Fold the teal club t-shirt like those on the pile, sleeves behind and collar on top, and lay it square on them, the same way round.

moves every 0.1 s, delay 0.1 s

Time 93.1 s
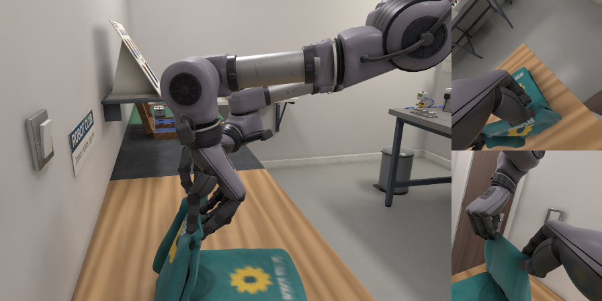C518 R486571409479575438430444456003t513533624i521550626m505553627r489548622l472548609e581511459 L490573372456590495411456488002t516466625i521448626m505450626r489452622l472451610e564500380

R516511502499501500500 L515510500502499498500
R516510501 L515509500501499497500
R517511501 L515510500501500497500
R516511501499501499500 L516511501502500497500
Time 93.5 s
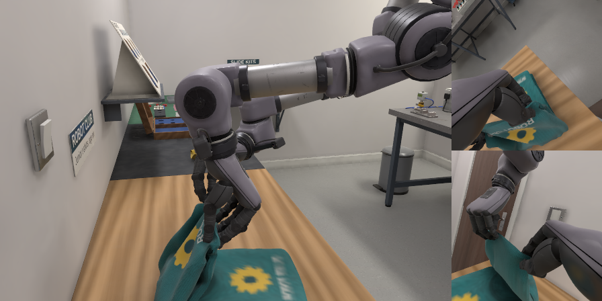C518 R492576409479575437430444457003t512533624i521550626m505553627r489548622l472548609e587513459 L496577373459591496410459486002t516466625i521448626m505450626r489452622l472451610e569503379

R516511501 L515510500502500498500
R516511501 L515510500502499498500
R516510502500501500500 L515510500502499498500
R515510502500502500500 L514511500502499499500
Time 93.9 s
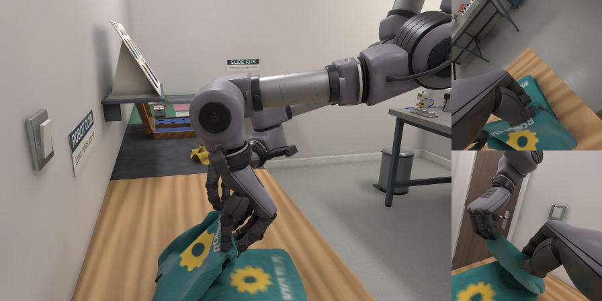C518 R499581410478575437429444458003t512533624i521550626m505553627r489548622l472548609e592515460 L503581373462593499409462484002t516466625i521448626m505450626r489452622l472451610e573506379

R516511501500503500500 L514511500503500500500
R515511500501503501500 L515511500503500500500
R514511501501503501500 L514510500503499500500
R514510501 L514510500503499499500
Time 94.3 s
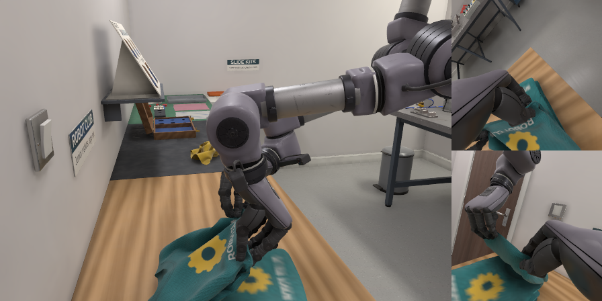C518 R504585410475575439427444460003t512533624i521550626m505553627r489548622l472548609e597516459 L508585373462593502409463483002t516466625i521448626m505450626r489452622l472451610e577508378

R514510501500502500500 L513510500503499499500
R513510501500503500500 L513510500503500500500
R513510501501503500500 L513510501503500500500
R513509501501502500500 L513510501503499500500
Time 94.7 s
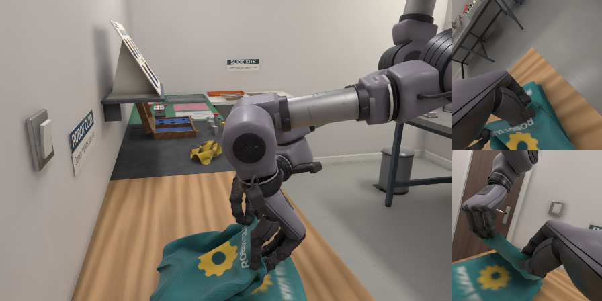C518 R511590411473576440426444463003t512533624i521550626m505553627r489548622l472548609e602517459 L514590374463593506409464480002t516466624i521448626m505449626r489452622l472451610e583511377

R513509501501502500500 L512509500503499500500
R512509501501502501500 L512509500503499500500
R512509501501502500500 L512508500502499500500
R511508501501502500500 L512508500502499501500
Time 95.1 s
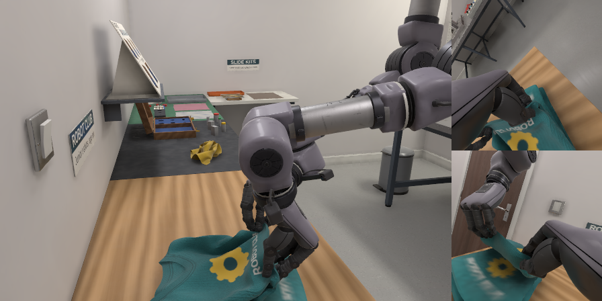C518 R515593411471576442425444464003t512533624i521550626m505553627r489548622l472548609e605517460 L519593374462592509409465478002t516466624i521448626m505449626r489452622l472451610e586513376

R511507500501502500500 L511508500
R511507500501502500500 L511508500501499501500
R510507501 L510507500501499501500
R510507501501502500500 L510507500502499501500
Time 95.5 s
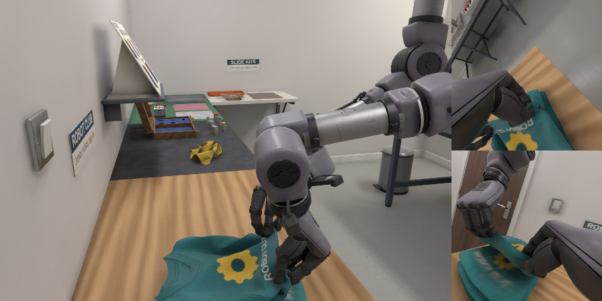C518 R519596411469577444424445465003t512533624i521550626m505553627r489548622l472548609e609518459 L523597374461592510410464476002t516466624i521448626m505449626r489452622l472451610e591514376

R510507501 L509507500502499501500
R510506500501502500500 L509506500501499501500
R507505501 L508506501501499501500
R508505501 L508506501501499501500
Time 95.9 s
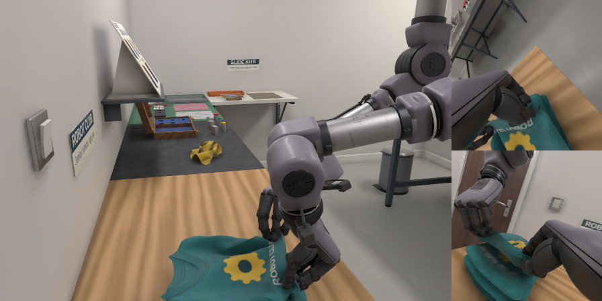C518 R523599412468578446423445467003t512533624i521550626m505553627r489548622l472548609e611518460 L527599375459591511411463474002t516466624i521448626m505449626r489452622l472451610e595516376

R507505501500501500500 L507505500501499501500
R507505501501501500500 L506504500501499501500
R504503500
L502501499
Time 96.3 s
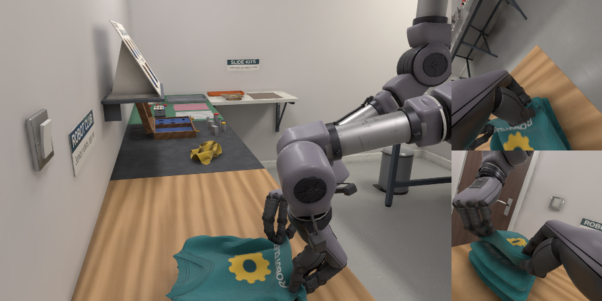C518 R526601412467578447423445467003t512533624i521550626m505553627r489548622l472548609e613518460 L530602375458590512412462472002t516466624i521448626m505449626r489452622l472451610e599516375

hold
hold
R502501501500501500500 L501501500
R502501501 L501502501
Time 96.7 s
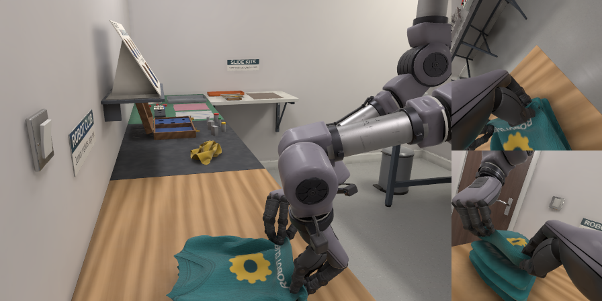C518 R526601412467578447423445467003t512533624i521550626m505553627r489548622l472548609e613518460 L530602375458590512412462472002t516466624i521448626m505449626r489452622l472451610e599516375

R503502501 L502502501501500500500
R503502501500501500500 L501502501501499500500
R504502501 L502503500501499500500
R505503501500501500500 L502504501
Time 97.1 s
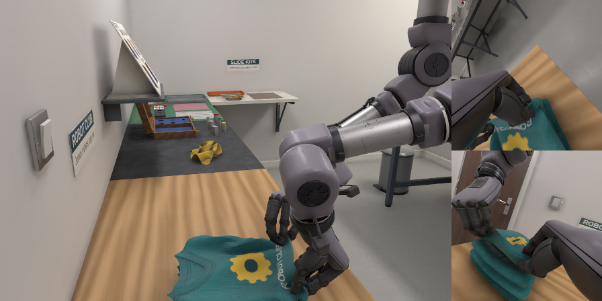C518 R527602412466578448423445468003t512533624i521550626m505553627r489548622l472548609e614518460 L531603375458590512412462471002t516466624i521448626m505449626r489452622l472451610e599517375

R505503501 L502503501
R504503501501501500500 L501503501501499500500
R503502501 L502503501
R503502501
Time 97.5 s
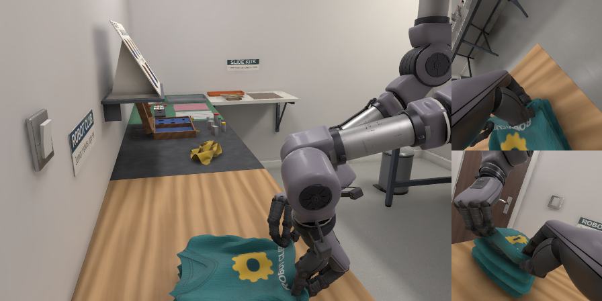C518 R529603412465579449422445469003t512533624i521550626m505553627r489548622l472548609e614518460 L531604375457590512412462470002t516466624i521448626m505449626r489452623l472451610e600517375

L501501501
hold
R502500501500500500500
hold
hold
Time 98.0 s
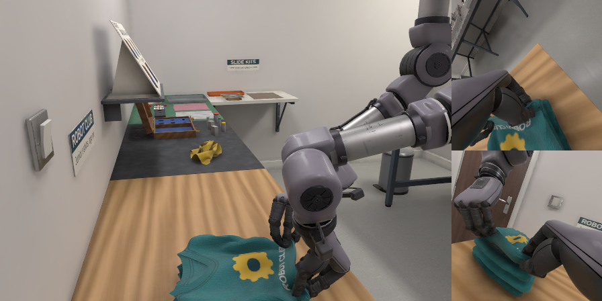C518 R529603412465579449422445469003t512533624i521550626m505553627r489548622l472548609e615518460 L531604375457590512412462470002t516466624i521448626m505449626r489452623l472451610e600517375

hold
hold
Rt506530487i499483492m500490494r500501499l500502500 Lt503471488i498518492m500508495r500499499l500498500
Rt504514495i500498498m500502497r499507500l498511501 Lt501487495i500502499m500497498r499490501l499494500
R501500500t503496499i501513500m500509497r499516500l496517501 Lt500505499i501488500m500485499r498481500l496483500
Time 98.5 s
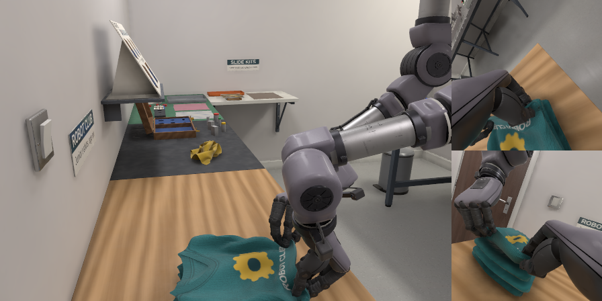C518 R529603412465579449422445469003t512534624i521551626m505553627r489549622l472549609e615518460 L531604376457590512412462470003t516465624i521447626m505448626r489450622l471450610e600517375

Rt503488500i502518500m500513499r498518500l496520500 Lt499513500i502484500m500480501r498481499l496481500
Rt502485501i502517500m500514499r499512500l497514499 Lt500516501i502483499m500484499r499486499l497486500
Ri501512499m500512500r499508499 Li501488499m500492500
Rt500496500i500504499m500506500r499506500l499504499 Lt500504500i500496499m500499499l499496499
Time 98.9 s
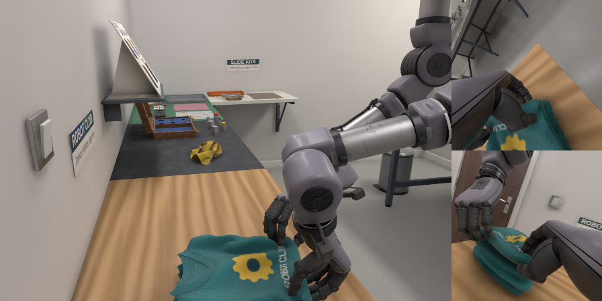C518 R530603412465579449422445469031t515523624i522570626m505568625r487567622l467570610e615518460 L531604376457590513412463470032t515477624i522430626m505428626r487430622l467431610e600517375

Rt499500500m500501500 Lt500499500
Rt500501500r500502500l500501500 Lt500499500
R499499500m500499500 L500499500l500499500
Rt500504500r500497500l501497500
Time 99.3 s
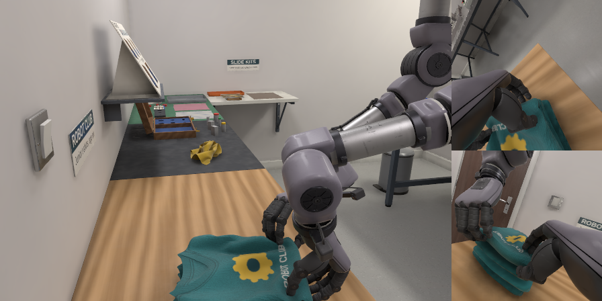C518 R529603412465579449422445469035t515522624i523572625m505571625r487571622l467572609e615518460 L531604376457590513412463470035t515478624i523428625m505428625r487428622l467428609e600517375

R500499500t500508499i500497500m500499500r500496500l501496500 L500499500
Rt501512498i500495500m500498500l501496500 L500499500
R500499500t501509498r500497500l501497500 L500499500
Rt500503500m500498500r500497500l501497500 L500499500
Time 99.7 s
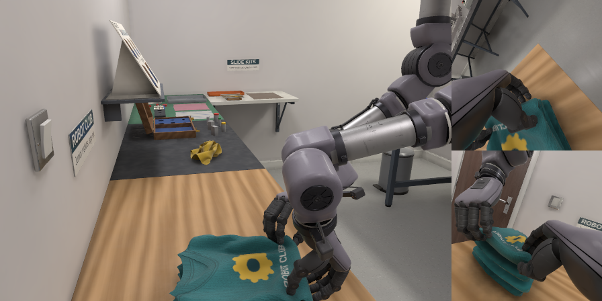C518 R529603412465579449422445469023t516531623i522568625m505570625r487568622l467568609e615518460 L531604375458590513412463470035t515478624i523428625m505428625r487428622l467428609e600517375

R500499500t500499501m500498500r500497500l501497500 L500499500
R500498500t499497501r500497500 L500499500
Rl501498500 L500499500
R501497502m500499500r500498500l500498500 L501497500
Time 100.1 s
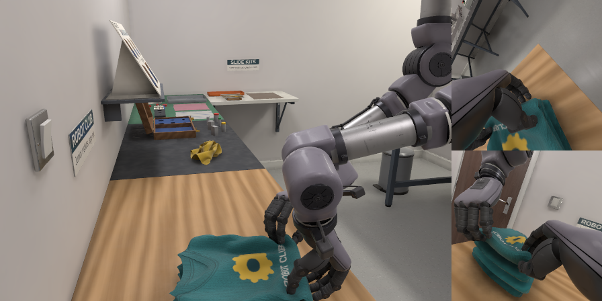C518 R529602412465579449422445469022t515530623i522567625m505568625r488564622l468565609e616518460 L531603375457590513412463470035t515478624i523428625m505428625r487428622l467428609e600517375

R502495506t500498500 L504494499
R504493509t500495501i500502501m500501501r499506500l499506500 L506492497
R506491511t500493501i500504501m500504501r499509500l498508500 L507490496
R505489512i500504500m500504500 L507489496
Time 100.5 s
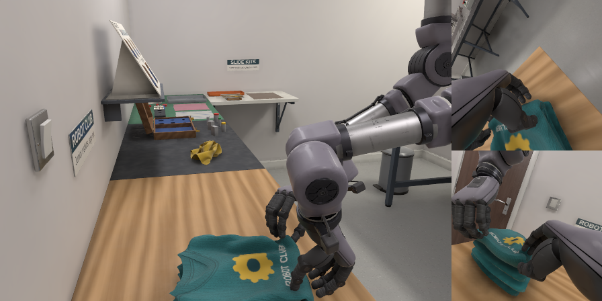C518 R531600415465579449422445469026t515527624i522568626m505568625r488566622l468567609e619518460 L533600375457590513412463470035t515478624i523428625m505428625r487428622l467428609e602517375

R505489513t500496500 L506488496
R502488513r500501500 L505487495
R499486513501499498500l500501500 L503486493500500501500
R498486513502497497500 L503486492
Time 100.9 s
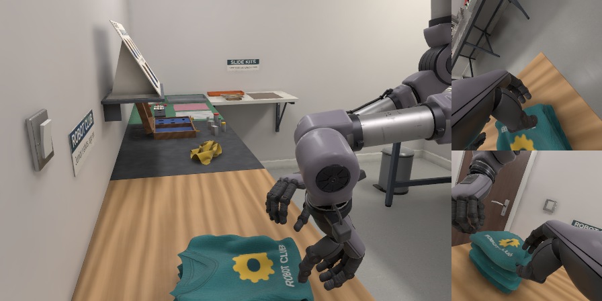C518 R532595421465579449422446469034t515523624i523571625m505571625r487572622l467572609e626517461 L536595373457590513412462470035t515478624i523428625m505428625r487428622l467428609e607518375

R497485514502496496500 L502485492500499502500
R497484515503496495500 L501484492499499503500
R496483515503496494500 L502484491499499503500
R496484514503496494500 L501484490499499503500
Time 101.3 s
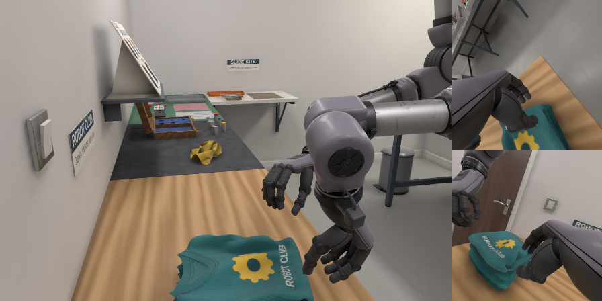C518 R531587427475583450420453462034t515522624i523571625m505571625r487572622l467572609e630517462 L536588369454588511414459469035t515478624i523428625m505428625r487428622l467428609e612518373

R495484514503495495500 L500484491499499503500
R496484514503495495500 L499484491499499504500
R496484514503496495500 L499485491500498504500
R497484512503496495500 L499486490500498503500
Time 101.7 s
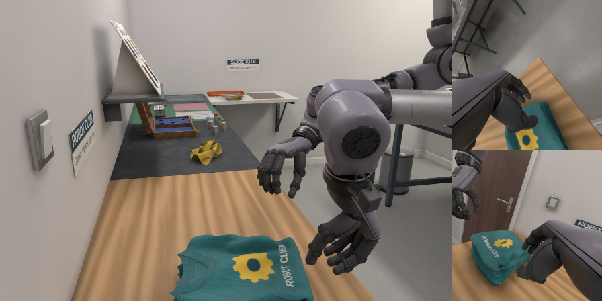C518 R530581433485587453420461455034t515522624i523571625m505571625r487572622l467572609e629517464 L536581365449585509417454468035t515478624i523428625m505428625r487428622l467428609e616519371

R497485512503495496500 L498486490499499502500
R496487511503496496500 L497487491499499503500
R497488510502496496500 L497488492499499503500
R498488509502496496500 L497489492499499502500
